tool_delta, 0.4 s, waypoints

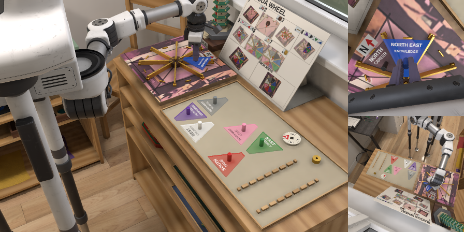R 50 864 1368, -1 100 -1, -16 -1 -99, 13. Base. Camera 939, -3 65 76, 100 4 0

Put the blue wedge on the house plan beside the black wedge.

R501502502500501500487 B500500500
